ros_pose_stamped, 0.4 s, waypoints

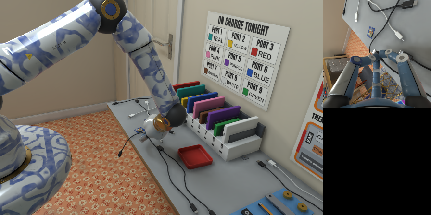R 517 136 840, -1 71 -71, 1 -71 -71, 5, tips 0 -2 143, 14 5 145, -14 5 146. Base. Camera 198 -558 1367, 42 77 -47, 89 -46 4
pose: {position: {x: 0.5172, y: 0.1363, z: 0.8401}, orientation: {x: -0.924, y: -0.004, z: 0.003, w: 0.383}}
gripper: {position: 0.0050}
thumb: {thumb_x: 0.0000, thumb_y: -0.0021, thumb_z: 0.1430}
index: {index_x: 0.0138, index_y: 0.0050, index_z: 0.1454}
middle: {middle_x: -0.0138, middle_y: 0.0054, middle_z: 0.1457}
base: {forward: 0.0000, left: 0.0000, turn_left: 0.000}

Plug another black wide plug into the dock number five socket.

pose: {position: {x: 0.5187, y: 0.0526, z: 0.9761}, orientation: {x: -0.924, y: 0.002, z: 0.004, w: 0.383}}
gripper: {position: 0.0000}
thumb: {thumb_x: 0.0000, thumb_y: -0.0013, thumb_z: 0.1426}
index: {index_x: 0.0053, index_y: 0.0035, index_z: 0.1418}
middle: {middle_x: -0.0054, middle_y: 0.0034, middle_z: 0.1416}
base: {forward: 0.0000, left: -0.0002, turn_left: 0.000}
